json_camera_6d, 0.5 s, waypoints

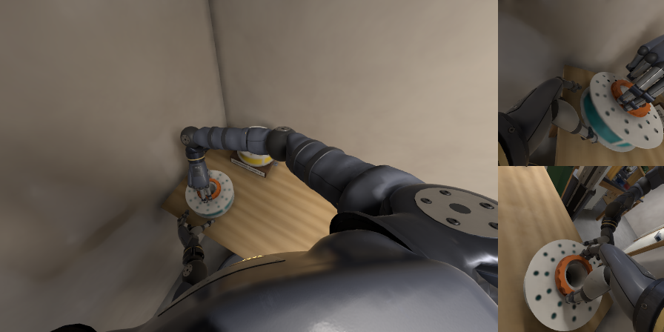R -167 89 681, 0 52 85, 14 85 -51, 85, tips 16 -4 125, 24 96 125, 6 96 125, -10 43 56, -22 42 51. L -203 209 674, 27 -37 89, 96 21 -21, 96, tips 15 12 123, 23 -105 125, 6 -106 125, -10 -40 66, -21 -39 59. Base. Head -20 57. Camera 715, 0 -54 -84
{"right": {"position": [-0.167, 0.089, 0.681], "rotation": [0.991, -0.115, 0.075, 0.137, 0.847, -0.514], "gripper": 0.085, "thumb": [0.016, -0.004, 0.125], "index": [0.024, 0.096, 0.125], "middle": [0.006, 0.096, 0.125], "ring": [-0.010, 0.043, 0.056], "little": [-0.022, 0.042, 0.051]}, "left": {"position": [-0.203, 0.209, 0.674], "rotation": [0.103, -0.904, -0.415, 0.956, 0.205, -0.210], "gripper": 0.096, "thumb": [0.015, 0.012, 0.123], "index": [0.023, -0.105, 0.125], "middle": [0.006, -0.106, 0.125], "ring": [-0.010, -0.040, 0.066], "little": [-0.021, -0.039, 0.059]}, "base": [0.000, 0.000, 0.000], "head": [-0.351, 1.002]}

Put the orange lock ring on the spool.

{"right": {"position": [-0.166, 0.091, 0.684], "rotation": [0.787, 0.521, -0.330, -0.617, 0.680, -0.396], "gripper": 0.070, "thumb": [0.016, 0.026, 0.125], "index": [0.023, 0.082, 0.127], "middle": [0.006, 0.082, 0.124], "ring": [-0.011, 0.042, 0.056], "little": [-0.022, 0.042, 0.051]}, "left": {"position": [-0.203, 0.209, 0.674], "rotation": [0.103, -0.904, -0.414, 0.956, 0.205, -0.210], "gripper": 0.096, "thumb": [0.015, 0.013, 0.123], "index": [0.024, -0.107, 0.124], "middle": [0.006, -0.106, 0.125], "ring": [-0.010, -0.040, 0.066], "little": [-0.021, -0.039, 0.059]}, "base": [0.000, 0.000, 0.000], "head": [-0.350, 1.002]}
